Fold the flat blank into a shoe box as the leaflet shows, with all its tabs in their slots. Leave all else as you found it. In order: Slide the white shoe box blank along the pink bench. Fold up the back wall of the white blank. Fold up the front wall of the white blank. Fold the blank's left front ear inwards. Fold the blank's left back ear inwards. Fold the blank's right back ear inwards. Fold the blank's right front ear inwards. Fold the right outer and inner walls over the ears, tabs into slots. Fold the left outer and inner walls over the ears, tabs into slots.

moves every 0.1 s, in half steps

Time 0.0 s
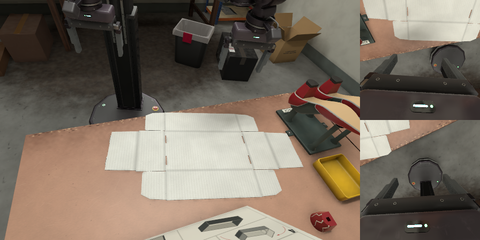C550 R449587382500600500400500498110e389547447 L556586378500600500400500498110e499547447

R498498502500500500460 L498498502500500500460
R496514504500494500460 L474510503494502496460
R494536508500484500460 L438530502484506490460
R490550514500478500460 L414542504484508488500
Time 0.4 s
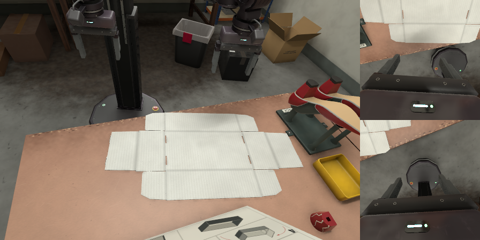C550 R449592382499600500400500490083e388547448 L547591378505600493400505501091e494547453

R490554514500476498460 L408544505494508492460
R492554512498476498469 L410546504500508498462
R494554510498476500500 L414546500504508502500
R494554508500476500500 L412546500508508506500
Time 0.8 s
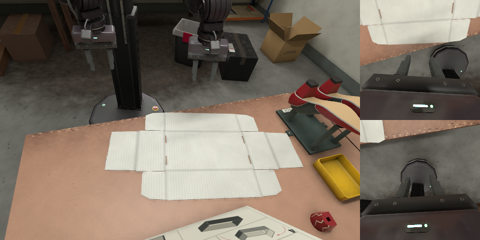C550 R447604385500600500404500472045e385547450 L528601378506600494400506507045e492547465

R492554508500476500500 L412546502510508508500
R490552510500476500500 L410546504508510508500
R490552512500476500500 L410546504506510506500
R492552512500476498500 L410544504504508504500
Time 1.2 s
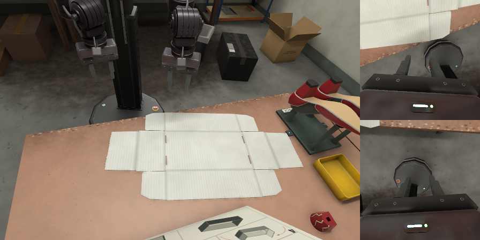C550 R446615386500600500410500457045e383547450 L511611378501600499401501514045e491547467

R492552512500476498500 L412544504502508502500
R494538510498482500500 L412546502500508500500
R496516504 L412544502498508500500
L436532502498506502500
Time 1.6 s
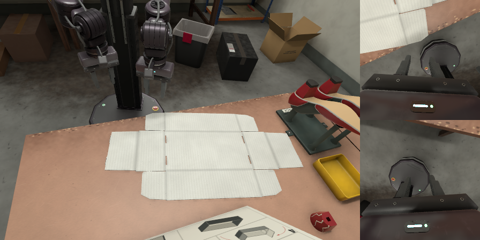C550 R445623388500600500416500446045e381547449 L489622379500600500402500520045e493547467

L472512501
L494500502
L500498502500500500500
L500498502
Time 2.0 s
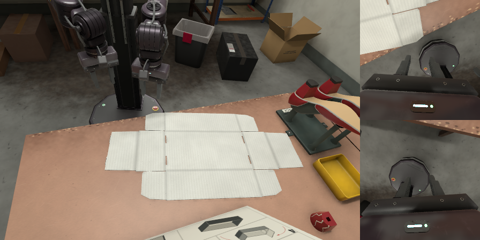C550 R445623388500600500416500446045e382547449 L487623379500600500402500521045e492547467

R500498502
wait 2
L498496502
R500498504
hold
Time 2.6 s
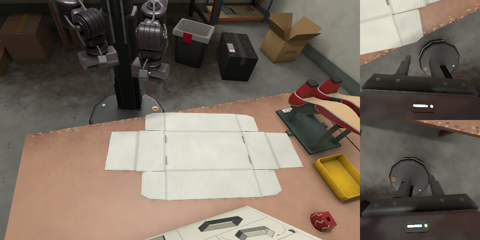C550 R445623388500600500416500446045e382547449 L487623378500600500402500521045e492547467

R498498502
hold
B501500501
B506504504
B514509510
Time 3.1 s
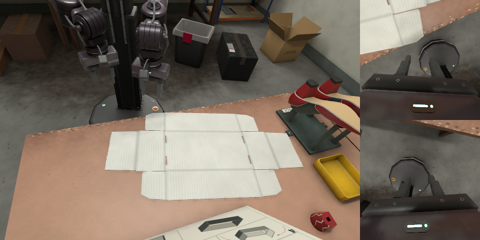C550 R445623387500600499416500445045e382547448 L488622378500600500402500520045e493547466

B523515517
B532521523
B539526528
L504502498 B544529531
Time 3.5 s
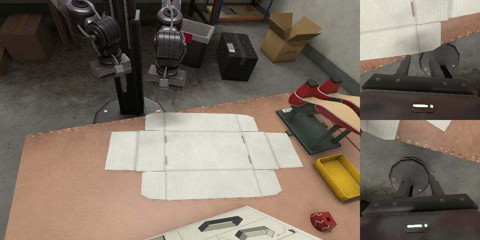C550 R460623375500600499420500440045e393547431 L503622369500600500401500514045e503547457

B548531534
B549533535
B548533536
B546531534
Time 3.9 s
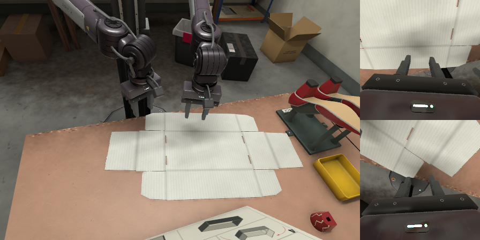C550 R486623357500600500427500432045e413547406 L530623355500600500400500503045e519547443

R500498504500500500500 B543528531
B538525527
B531521523
R494498504 B523515517
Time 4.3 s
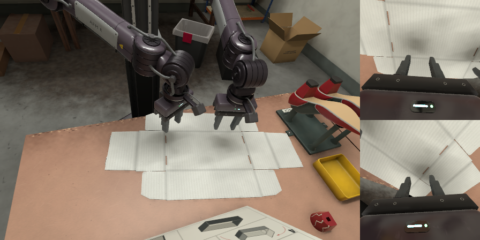C550 R509623345500600500433500426045e431547388 L552623347500600500400500494045e533547434

B514508510
hold
hold
hold
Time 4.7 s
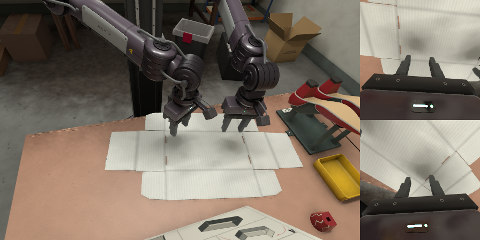C550 R512623343500600500435500424045e434547384 L556623346500600500400500492045e536547433

hold
hold
hold
hold
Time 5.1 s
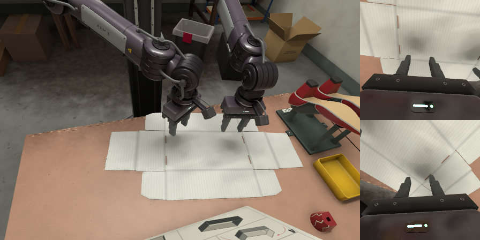C550 R513623343500600500435500424045e435547384 L556623346500600500400500492045e536547432

hold
hold
hold
R518538486 L512518494
